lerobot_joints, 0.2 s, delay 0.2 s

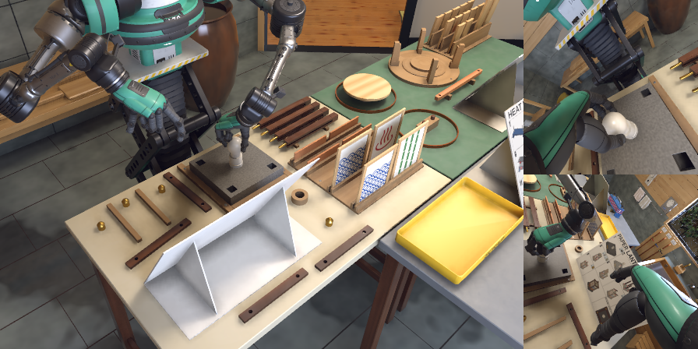R joints 27 59 -1 119 79 -88 -8, 435 -275 323, 0 0 -100, 76 65 0, 96, tips 15 -12 123, 24 105 124, 6 106 125, -10 40 66, -21 39 59. L joints 79 12 -96 70 115 -91 -115, 388 -15 119, 0 -2 -100, 99 16 0, 38, tips 21 -22 126, 27 -77 126, 3 -73 125, -10 -41 66, -22 -39 60. Torso joints 322. Base. Camera 1241 -667 980, -55 49 -67, 66 75 1
{"right_j1.pos": 27.3, "right_j2.pos": 58.5, "right_j3.pos": -1.4, "right_j4.pos": 118.8, "right_j5.pos": 79.3, "right_j6.pos": -88.3, "right_j7.pos": -7.6, "right_grip.pos": 100, "right_thumb_x.pos": 15.0, "right_thumb_y.pos": -12.3, "right_thumb_z.pos": 123.0, "right_index_x.pos": 23.7, "right_index_y.pos": 105.4, "right_index_z.pos": 124.3, "right_middle_x.pos": 6.1, "right_middle_y.pos": 106.3, "right_middle_z.pos": 125.3, "right_ring_x.pos": -10.1, "right_ring_y.pos": 39.8, "right_ring_z.pos": 66.2, "right_little_x.pos": -21.1, "right_little_y.pos": 38.7, "right_little_z.pos": 59.2, "left_j1.pos": 79.2, "left_j2.pos": 11.6, "left_j3.pos": -95.9, "left_j4.pos": 69.8, "left_j5.pos": 114.6, "left_j6.pos": -91.4, "left_j7.pos": -114.9, "left_grip.pos": 40, "left_thumb_x.pos": 20.6, "left_thumb_y.pos": -21.8, "left_thumb_z.pos": 126.2, "left_index_x.pos": 26.6, "left_index_y.pos": -76.6, "left_index_z.pos": 126.1, "left_middle_x.pos": 3.0, "left_middle_y.pos": -73.2, "left_middle_z.pos": 124.6, "left_ring_x.pos": -10.1, "left_ring_y.pos": -40.6, "left_ring_z.pos": 65.7, "left_little_x.pos": -21.6, "left_little_y.pos": -38.9, "left_little_z.pos": 60.1, "t1.pos": 322.2, "forward.pos": 0.0, "left.pos": 0.0, "turn_left.pos": 0.0}

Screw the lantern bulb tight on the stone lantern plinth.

{"right_j1.pos": 27.2, "right_j2.pos": 58.6, "right_j3.pos": -1.3, "right_j4.pos": 118.8, "right_j5.pos": 79.3, "right_j6.pos": -88.3, "right_j7.pos": -7.5, "right_grip.pos": 100, "right_thumb_x.pos": 14.9, "right_thumb_y.pos": -12.0, "right_thumb_z.pos": 123.1, "right_index_x.pos": 23.1, "right_index_y.pos": 105.6, "right_index_z.pos": 124.3, "right_middle_x.pos": 5.9, "right_middle_y.pos": 106.3, "right_middle_z.pos": 125.3, "right_ring_x.pos": -10.2, "right_ring_y.pos": 40.1, "right_ring_z.pos": 65.7, "right_little_x.pos": -20.8, "right_little_y.pos": 38.7, "right_little_z.pos": 59.3, "left_j1.pos": 79.6, "left_j2.pos": 11.7, "left_j3.pos": -95.6, "left_j4.pos": 70.3, "left_j5.pos": 114.7, "left_j6.pos": -91.9, "left_j7.pos": -114.8, "left_grip.pos": 43, "left_thumb_x.pos": 20.8, "left_thumb_y.pos": -20.7, "left_thumb_z.pos": 126.2, "left_index_x.pos": 26.8, "left_index_y.pos": -78.1, "left_index_z.pos": 126.1, "left_middle_x.pos": 3.0, "left_middle_y.pos": -74.7, "left_middle_z.pos": 124.8, "left_ring_x.pos": -10.2, "left_ring_y.pos": -40.3, "left_ring_z.pos": 66.1, "left_little_x.pos": -21.3, "left_little_y.pos": -39.1, "left_little_z.pos": 60.3, "t1.pos": 322.2, "forward.pos": 0.0, "left.pos": 0.0, "turn_left.pos": 0.0}
